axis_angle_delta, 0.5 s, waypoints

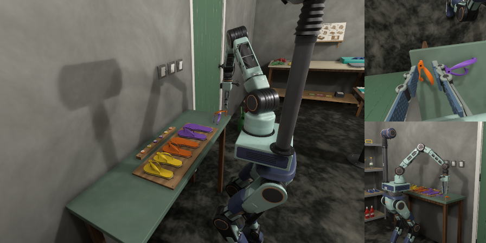R 309 -450 91, -1 1 -100, -14 99 2, 33. Base. Camera -40 858 612, 44 -78 -44, -88 -47 -6

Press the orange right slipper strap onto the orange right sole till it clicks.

position: -0.2 -1.2 -2.5; rotation: -0.27 0.01 -0.96 2.6
